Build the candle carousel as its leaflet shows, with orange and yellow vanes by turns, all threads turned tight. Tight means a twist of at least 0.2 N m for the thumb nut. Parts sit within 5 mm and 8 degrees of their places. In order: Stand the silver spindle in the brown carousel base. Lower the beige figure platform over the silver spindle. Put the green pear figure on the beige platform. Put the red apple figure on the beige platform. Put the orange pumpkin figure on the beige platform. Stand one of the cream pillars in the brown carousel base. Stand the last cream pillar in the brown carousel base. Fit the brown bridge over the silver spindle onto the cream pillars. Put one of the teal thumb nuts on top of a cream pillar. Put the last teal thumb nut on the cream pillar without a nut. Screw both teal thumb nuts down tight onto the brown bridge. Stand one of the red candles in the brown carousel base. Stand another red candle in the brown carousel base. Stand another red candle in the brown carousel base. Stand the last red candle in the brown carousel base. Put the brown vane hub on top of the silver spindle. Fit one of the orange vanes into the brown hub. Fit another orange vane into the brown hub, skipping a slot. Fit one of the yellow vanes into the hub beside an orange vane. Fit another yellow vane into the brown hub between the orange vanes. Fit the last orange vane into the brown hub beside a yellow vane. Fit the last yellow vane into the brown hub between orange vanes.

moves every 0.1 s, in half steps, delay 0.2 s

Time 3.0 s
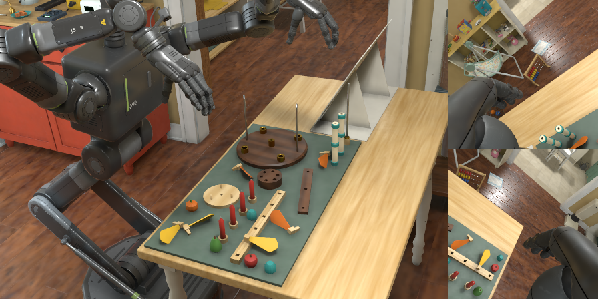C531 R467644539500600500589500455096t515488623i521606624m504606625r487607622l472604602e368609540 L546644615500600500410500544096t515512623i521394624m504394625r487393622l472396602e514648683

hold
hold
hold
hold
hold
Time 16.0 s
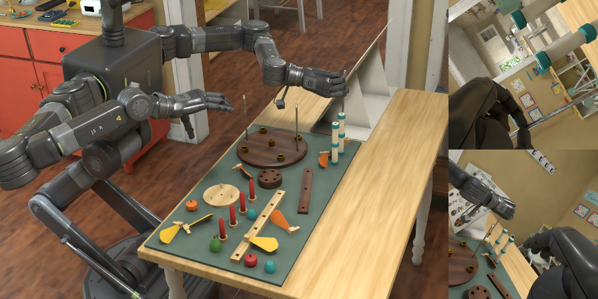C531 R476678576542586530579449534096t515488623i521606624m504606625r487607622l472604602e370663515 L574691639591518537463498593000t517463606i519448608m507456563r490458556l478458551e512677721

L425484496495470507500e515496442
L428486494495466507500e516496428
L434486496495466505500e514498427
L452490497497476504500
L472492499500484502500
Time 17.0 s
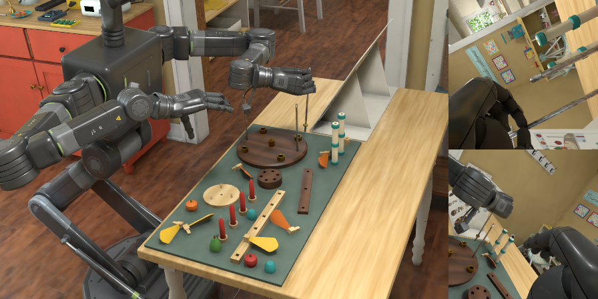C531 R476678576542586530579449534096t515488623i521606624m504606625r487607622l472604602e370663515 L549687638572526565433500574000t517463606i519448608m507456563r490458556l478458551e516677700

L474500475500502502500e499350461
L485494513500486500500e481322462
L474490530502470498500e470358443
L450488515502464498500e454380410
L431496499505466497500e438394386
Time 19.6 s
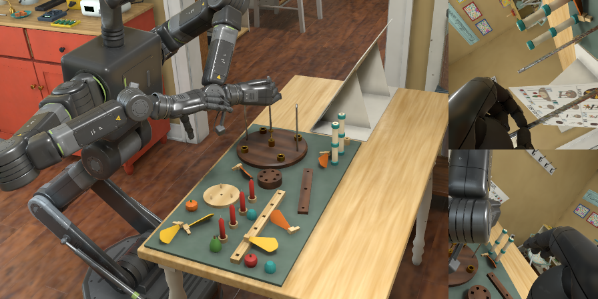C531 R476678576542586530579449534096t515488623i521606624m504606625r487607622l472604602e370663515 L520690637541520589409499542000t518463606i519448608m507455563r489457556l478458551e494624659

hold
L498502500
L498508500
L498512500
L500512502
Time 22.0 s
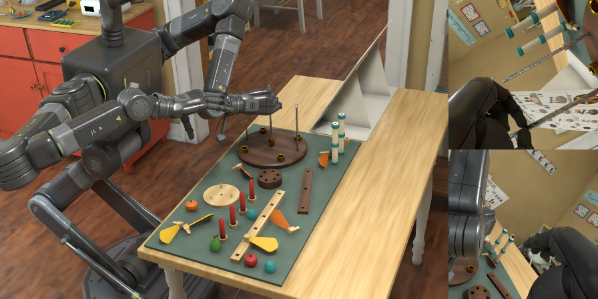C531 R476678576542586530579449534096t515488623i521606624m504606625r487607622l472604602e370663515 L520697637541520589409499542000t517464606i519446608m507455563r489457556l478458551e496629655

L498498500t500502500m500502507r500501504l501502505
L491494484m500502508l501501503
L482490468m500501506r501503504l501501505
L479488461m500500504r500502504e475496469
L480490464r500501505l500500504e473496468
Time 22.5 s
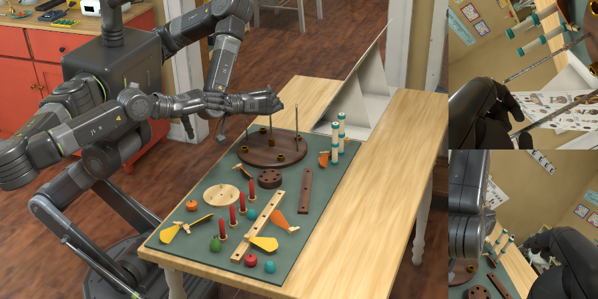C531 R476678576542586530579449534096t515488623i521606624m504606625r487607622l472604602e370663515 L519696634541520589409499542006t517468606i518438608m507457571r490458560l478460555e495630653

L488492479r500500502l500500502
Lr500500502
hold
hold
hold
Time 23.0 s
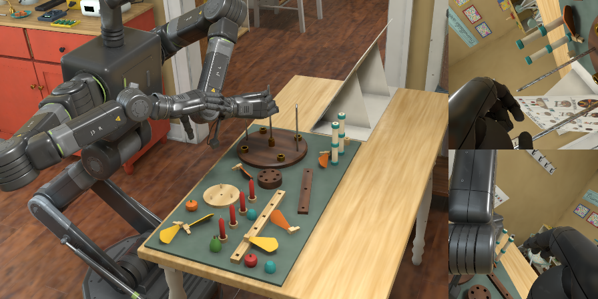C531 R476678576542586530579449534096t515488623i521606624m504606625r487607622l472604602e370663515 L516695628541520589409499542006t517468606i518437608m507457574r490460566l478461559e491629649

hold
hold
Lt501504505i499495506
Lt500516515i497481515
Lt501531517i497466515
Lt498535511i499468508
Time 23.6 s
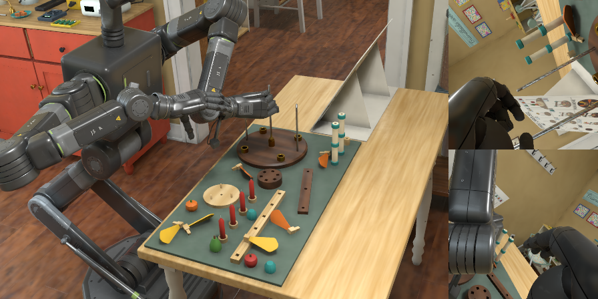C531 R476678576542586530579449534096t515488623i521606624m504606625r487607622l472604602e370663515 L516695628541520589409499542016t518474613i516430617m507457574r490460566l478461559e491629649

Lt499527502
Lt497514498i501491498
hold
hold
hold
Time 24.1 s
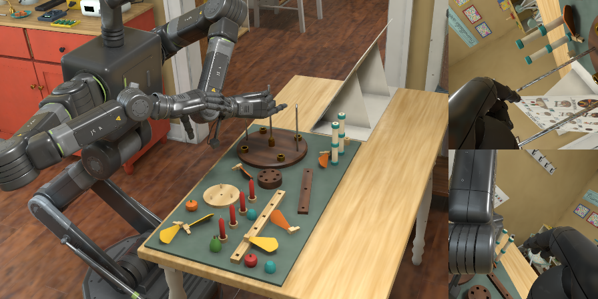C531 R476678576542586530579449534096t515488623i521606624m504606625r487607622l472604602e370663515 L516695628541520589409499542070t516511623i515397625m507457574r490460566l478461559e491629649

Rm500498500
Ri498500500m500481499r500489501l500498501
Ri496500500m500456485r500458494l502476507
Ri495500500m502446462r502437467l506446496
Rm502461457r503451448l507440468
Ri498500500m502484470r502479458l505463455
Rl501490466
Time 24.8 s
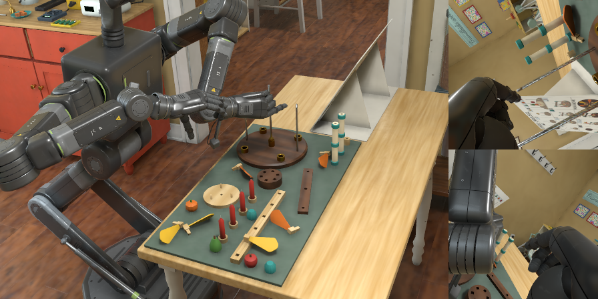C531 R476678576542586530579449534076t515488623i517605624m505552598r489549601l476561605e370663515 L516695628541520589409499542071t515512623i515397625m507457574r490460566l478461559e491629649

Rm500499494
Rm500500496r500500498l500502495
Rm500500497r500500498l500501497
Rr500501496l501500498 Lt500498501i500501500
R500502502t500506502i500495502 L494502497495500503500t500489502i500506501
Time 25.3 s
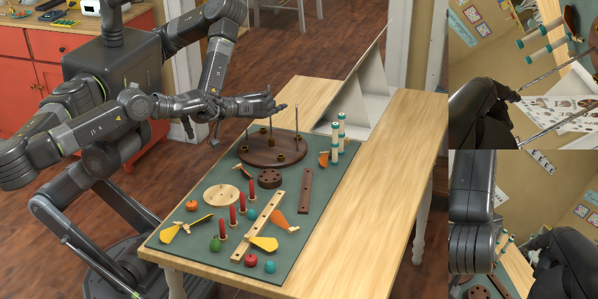C531 R476678576542586530579449534072t515488623i515606624m506544575r490540570l478539561e370663515 L516695628541520589409499542071t515512623i515397624m507457574r490460566l478461559e491629649

R498510500t500511502i500489502 L487508491488500508500t500483501i500511500
R497518495499500504500t500511501i500489501 L480512486478500518500i500508499e525512521
R497524493499502506500t500511500i500488500 L475514481468502527500t500490500i500505499e542522538
R498530491499504508500t500509499i500490499 L475514481459502533500t500490500i500507500e537506550
R496536489500504510500t500510500i500489500 L475514481452502538500t500486500i500512500e530492557
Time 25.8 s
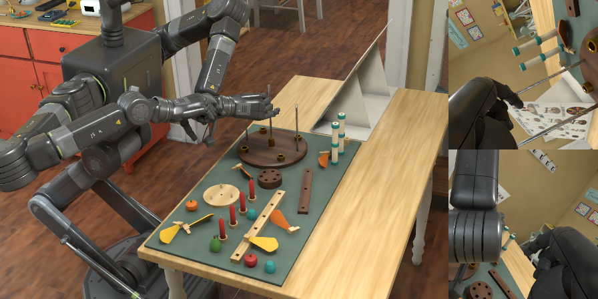C531 R475682574540587529580451534052t515501625i515592626m506544574r490540566l479539560e369664515 L512698624538538584410494543046t515495624i515410625m507457574r490460566l478461559e496632653

R494540487499504514500t500511500i500488500 L475512481450504539500t500488500e530488567
R495546485499506516500t500511500i500488500 L477514483448506539500t500490500i500510500
R497550485498508520500t500510500i500488500 L478514486445506541500t500492500i500512500
R499548485496508520500t500509500i500490500 L480514488445508541500t500499500i500506500
R499546485496508522500t500509500i500495500 L480516486446508539500t500496499i500506499m500500499r500499499e546554598
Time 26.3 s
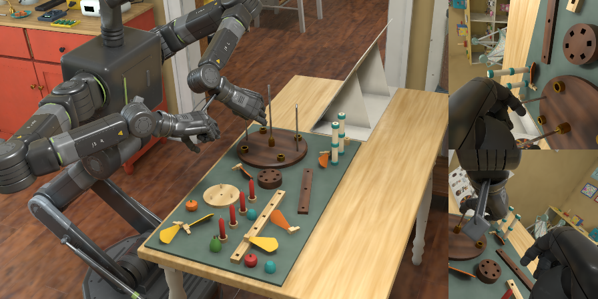C531 R474694570530591527588463530026t515517625i515573625m506544574r490540566l479539560e369666515 L505704618519582554416485552021t515478625i515427626m507457574r490460566l478461559e505632672

R497546485496508522500t500500499e509502496 L478520486446508537500t500499500i500503500m499500500r500499500e539562595
R497548485496510522500t500511497i501486496m500500498r500500498l500501498e513498496 L476522485445510534500t500496500i500504500
R497546485496510522500t500502500i500498500m500499500r500499500l500501500 L474524485447510531500t500499500i500502500
R496546487496508522500t500502501i499502501m500500501r500500501 L475524483457506524500t500493499i500507499m500500499r500500498l501500499
R496550487494508521500t500504500i500497500m500500501r500500501l500499500 L475526483468504518500t500499500i500502500m500500501r500501500l501500500
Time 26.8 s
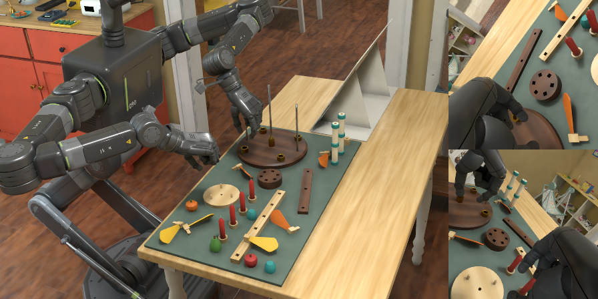C531 R473707565513597523596482523009t515528623i516560624m506543573r490540565l479539559e373666514 L498711611492599508426489566014t515474624i516433625m506457574r490459566l478461559e514647697

R497552485494510519500t502521494i503480493m500500497r500500497l500500498 L470532476480504510500t500495499i500505499m500500499r500500499
R496548487495508517500t500499500i500503500m500501500r500500499l500499500 L462538466t500502500i499497500m500499501r500500501l500500501
R496548489495506515500t499493502m500500501r500500501l500500501 L453550458
R496544491495506513500t499489503 L449558456e500534423
R495538495496506509500i499504501 L456556465e498534435
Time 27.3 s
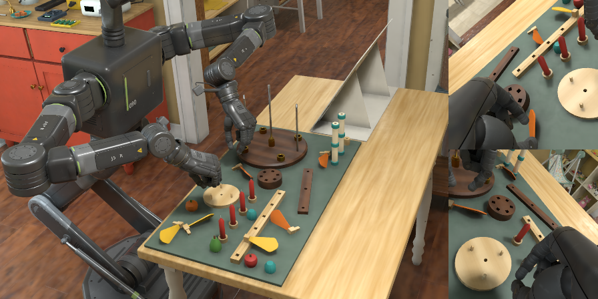C531 R472721561497598518599500516007t515531623i516562624m506544574r490540565l478539559e379668514 L489720602483598492428493570011t515472624i515435625m506456574r490460566l479461559e516659693

R496532499497504507500 L471544480e496530456
R498524502 L485528493e499520482
R499516504500500502500
R497510504500500502500
hold
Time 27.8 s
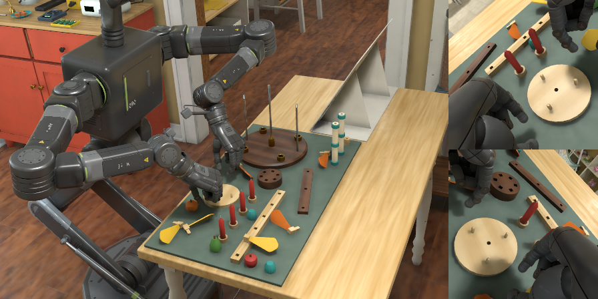C531 R471730560492598517599506514013t515527625i515566625m506543574r490540566l478539560e381670513 L482731597483598492428493569013t515473624i515434625m506456574r490460566l479461559e516665682

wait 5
L500496502
hold
R500498502
hold
R500500502 L500502502
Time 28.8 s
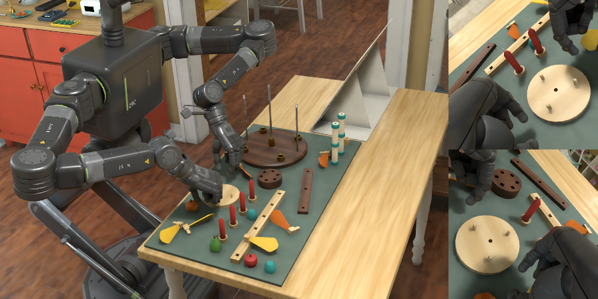C531 R471731560491598516599506514013t515527625i515566625m506543574r490540566l478539560e381670514 L482730597483598492428493569013t515473624i515434625m506456574r490460566l479461559e516665683

R497512506 L498514502
R495524507500502500500 L494524501
R494528509 L494528501
R497526507 L494526499
R497514506 L496514499
R499502504
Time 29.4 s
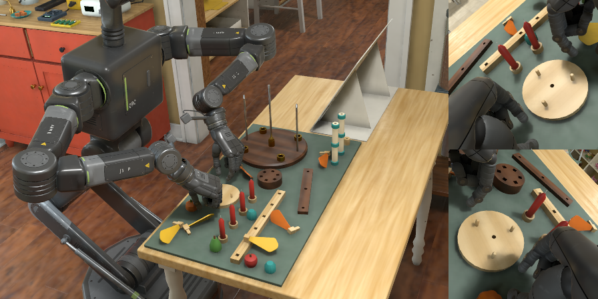C531 R470736561491598517599507513013t515527625i515566625m506543574r490540566l478539560e382672514 L481736596483598493428493569013t515473624i515434625m506456574r490460566l479461559e516669681

R500498508 L496498497
R504498513 L495498493
R503498515 L496498491
R504498513 L496498491
Ri500501500
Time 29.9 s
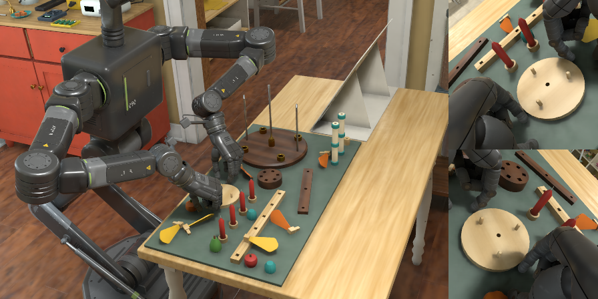C531 R470737563491598517599506513013t515527625i515566625m506543574r490540566l478539560e383673514 L481737595483598492428493569013t515473624i515434625m506456574r490460566l479461559e515670679

L496498497498500502500i500498501
Ri500504501 Li500497501
hold
R499494508i500505501 L496494497i500496501
R499482508 L496484497i500495501
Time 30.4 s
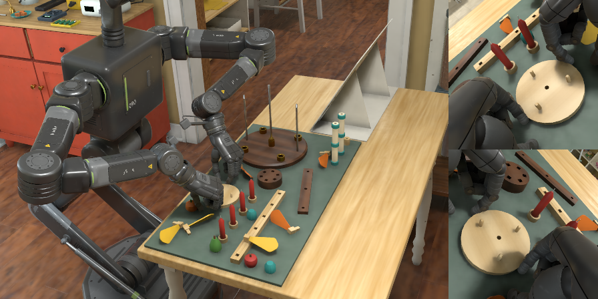C531 R471737563491598516599507512012t515527625i515564625m506543574r490540566l478539560e384673514 L481737594483598492428493569012t515473624i515436625m506456574r490460566l479461559e515670679

R502468511i500505501 L496468499e500474498
R507454518500494500500i500505501 L499452508498500500500i500495501
R513442527500492500500e521478498 L503442519498496500500
R523432541500488500500i500505501e539472499 L510432532498492500500i500494501
R529428550500484500500i500505501 L514426543498488500500
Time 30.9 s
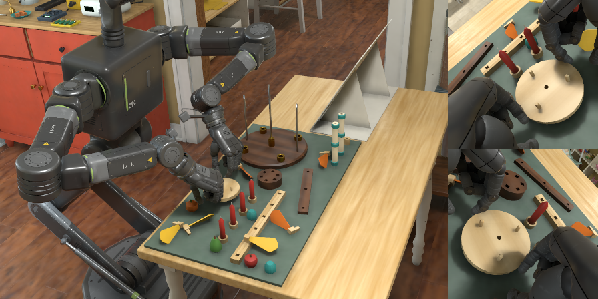C531 R472729565491598516599507514013t515527625i515566625m506543574r490540566l478539560e385670513 L481729596483598492426493567012t515473624i515435625m506456574r490460566l479461559e516664681

R534426557500482498500 L515426550498486500500i500494501
R535428560500480498500 L513430551500484500500
R535430560502478500500 L513432551500482500500e497454550
R535432560502478500500 L513432551498482500500e492454551
R537434564500478500500 L512432553498480500500i500494501
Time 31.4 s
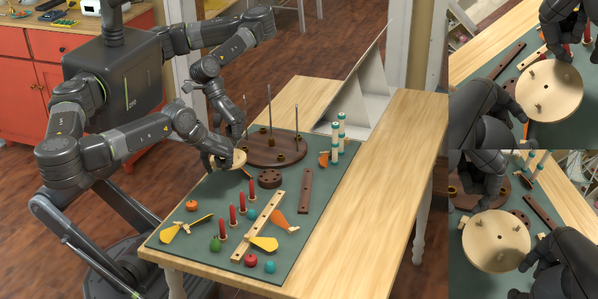C531 R479713576490599514596507527013t515527625i515566626m506543574r490540566l478539560e397664514 L485713608485598490418494557013t515473624i515434625m506456574r490460566l479461560e516655692

R537434564500476498500e572466526 L512434553500480500500
R537434564502476498500e570466530 L512434553500480500500
R535434564502478500500 L513434551498482500500
R535436564502480500500 L517434550498482500500i501495500
R537434562502480500500i501505500 L519434550500484500500
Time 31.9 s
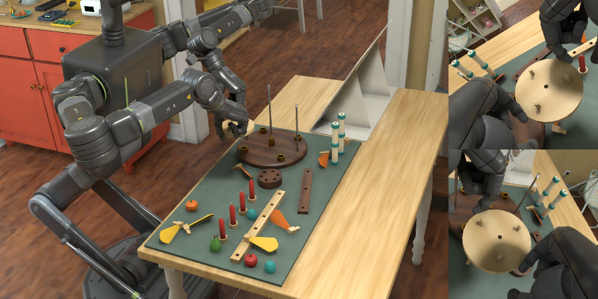C531 R490694591487598511589507546013t515527625i515566626m506543574r490540566l478539560e418655522 L489695624488598486408494539013t515473624i515433626m506456574r490460566l479461560e512643709

R535436562502482500500 L519434548500486500500
R534438559502484498500 L520438545500490500500
R525450550 L518450536500494500500
R516464536500494500500e527476528 L514464523500496500500
R504480521 L506478509
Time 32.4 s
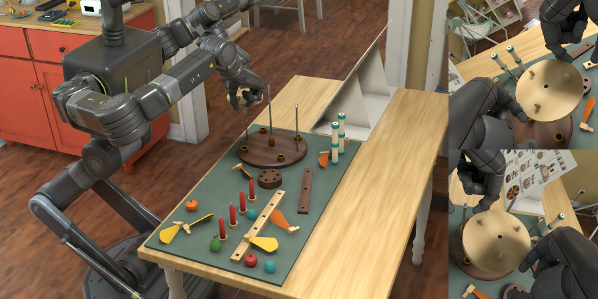C531 R500680604485598510582507557013t515527625i515566625m506543574r490540566l478539560e433648532 L495680637489598485404493528013t515473624i515434625m506456574r490460566l479461559e507639723

R498492510502496500500i501505501 Li501495502
hold
hold
Ri501504502
R498496512 L502496498
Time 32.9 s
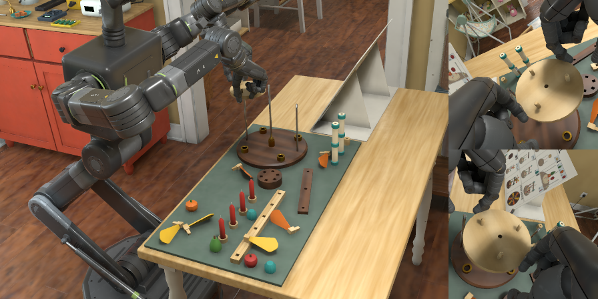C531 R501678606485598510581507558013t515527625i515567625m506543574r490540566l478539560e435646534 L496678639489598485404493526013t515473624i515433626m506456574r490460566l479461560e506639725

R512496521 L515496507
R527496530502498500500 L530496516498502502500i500496500e489514535
R538498538502498502500 L542496524
R539498540 L545496529498502502500
R534498535502500502500i501504500 L538498524
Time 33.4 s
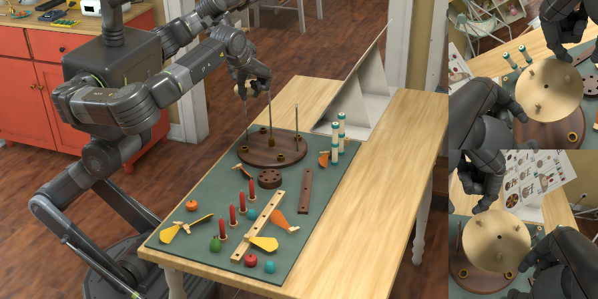C531 R507677610484598510582508557013t515527625i515566626m506543574r490540566l478539560e440646538 L501678643488598485404492527013t515473624i515434625m506456574r490460566l479461560e504642732

R525496527 L528496515500502502500i501495501
R516498521i501505500 L519496510
R509498516 L513496505
R507498516 L511496504
R509498516 L511496504
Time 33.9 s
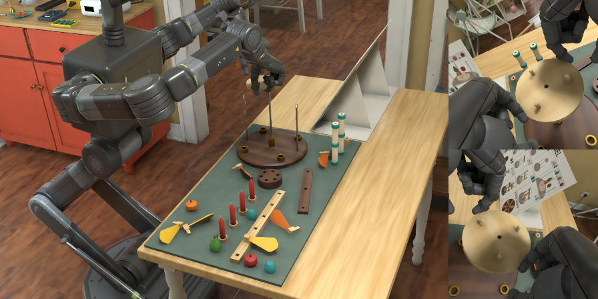C531 R514678615483598510582509557013t515527625i515566625m506543574r490540566l478539560e446646545 L509678648486598485404490527013t515473624i515434625m506456574r490460566l479461560e501646738

R509498516 L511498504
R507500516 L509500504
R504502513 L506502501
R500506510 L504504499
R497508507 L501508496
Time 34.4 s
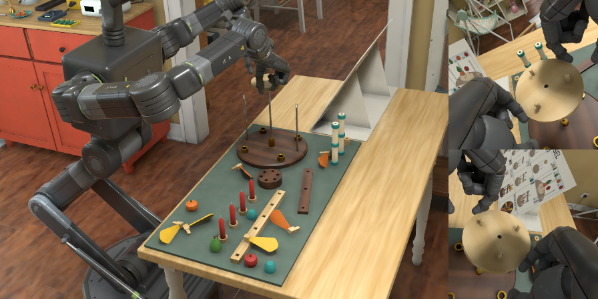C531 R517678618483598510582509557013t515527625i515566625m506543574r490540566l478539560e449646548 L512679650486598485404490527013t515473624i515434625m506456574r490460566l479461560e500648741

R497510507 L499510496
R495506507
R495504507
Ri500505502
hold
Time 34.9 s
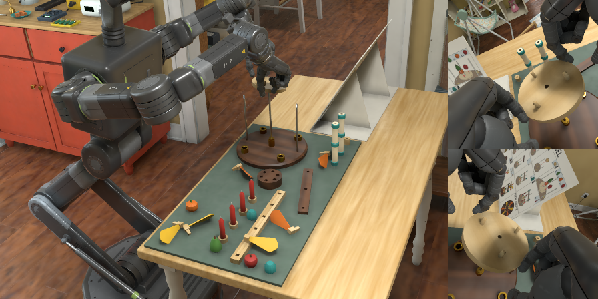C531 R518681618483598510582508557013t515527625i515566625m506543574r490540566l478539560e449647548 L512681651486598485404490527013t515473624i515434625m506456574r490460566l479461560e500650741

Li500495501
hold
R495494507i501504500 L497494493
R495490505 L497488493
R495484505i501504500 L497484493
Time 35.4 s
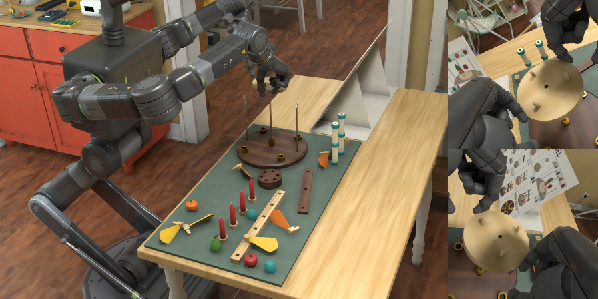C531 R518680618483598510582509557013t515527625i515567626m506543574r490540566l478539560e449647548 L512681651486598485404490527013t515473624i515433626m506456574r490460566l479461560e500649741

R495480507 L497482495
R491482504e499486504 L493482493
R477488494i501504501 L479488482e507488487
R463494483 L465492471i501496500e511480476
R452496475 L454494463e514476468
